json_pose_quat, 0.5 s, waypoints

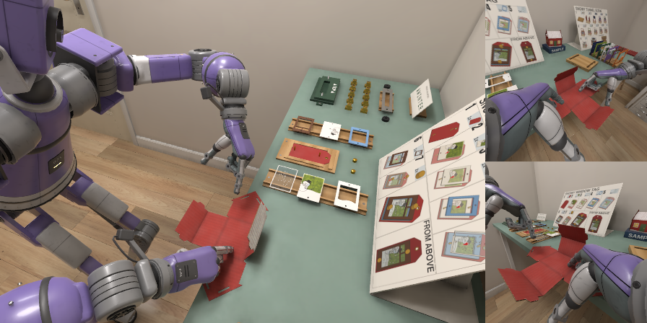R 525 -75 4, -14 57 -81, 89 43 15, 69, tips 15 -12 123, 15 100 125, 6 43 75, -10 40 66. L 489 91 80, -35 -46 -81, -91 36 19, 71, tips 15 12 123, 15 -105 124, 6 -44 74, -10 -40 66. Base. Camera 713 -340 581, -26 68 -69, 93 36 0
{"right": {"position": [0.525, -0.075, 0.004], "rotation": [0.216, -0.485, -0.818, -0.219], "gripper": 0.069, "thumb": [0.015, -0.012, 0.123], "index": [0.015, 0.100, 0.125], "middle": [0.006, 0.043, 0.075], "ring": [-0.010, 0.040, 0.066]}, "left": {"position": [0.489, 0.091, 0.080], "rotation": [0.292, 0.558, -0.772, 0.088], "gripper": 0.071, "thumb": [0.015, 0.012, 0.123], "index": [0.015, -0.105, 0.124], "middle": [0.006, -0.044, 0.074], "ring": [-0.010, -0.040, 0.066]}, "base": [0.000, 0.000, 0.000]}

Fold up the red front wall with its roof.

{"right": {"position": [0.524, -0.076, -0.002], "rotation": [0.222, -0.490, -0.817, -0.208], "gripper": 0.054, "thumb": [0.015, -0.011, 0.123], "index": [0.012, 0.091, 0.127]}, "left": {"position": [0.451, 0.089, 0.034], "rotation": [0.272, 0.490, -0.790, 0.248], "gripper": 0.072}}
